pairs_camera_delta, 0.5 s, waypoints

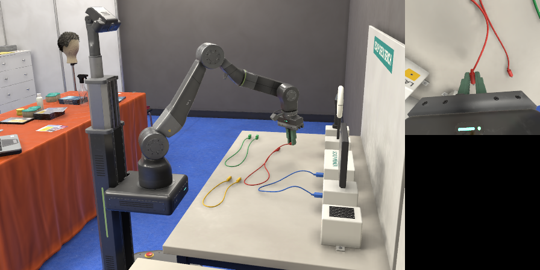R 396 30 1913, 15 92 37, -59 -22 77, 12. Base. Camera 1472, -3 -96 -28

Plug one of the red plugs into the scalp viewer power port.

position x=-1 y=+43 z=-142 rotation rx=+0.8 ry=+33.7 rz=+10.3 grip=-12 | base forward=+0 left=+0 turn_left=+0.0
